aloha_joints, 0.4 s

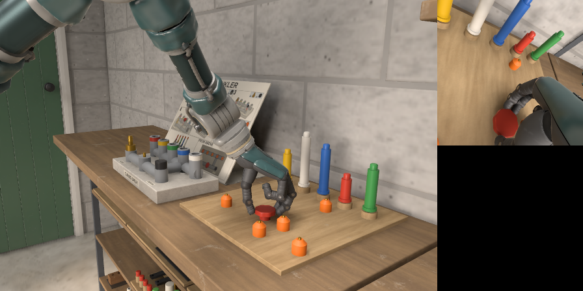R joints 40 137 -94 108 -117 37 -78, 61 -692 34, 0 0 -100, -18 -98 0, 40, tips 15 19 124, 24 74 125, 6 74 125, -10 41 66, -21 39 60. Torso joints 625. Base. Camera -563 -398 322, 93 -29 -23, -30 -95 0
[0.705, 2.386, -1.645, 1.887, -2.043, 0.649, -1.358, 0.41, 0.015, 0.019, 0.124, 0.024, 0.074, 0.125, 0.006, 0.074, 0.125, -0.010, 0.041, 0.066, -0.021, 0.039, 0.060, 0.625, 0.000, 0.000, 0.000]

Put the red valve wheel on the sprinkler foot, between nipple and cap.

[0.705, 2.386, -1.645, 1.886, -2.041, 0.648, -1.359, 0.25, 0.016, 0.027, 0.123, 0.024, 0.070, 0.124, 0.006, 0.069, 0.124, -0.010, 0.040, 0.063, -0.021, 0.039, 0.058, 0.625, 0.000, 0.000, 0.000]
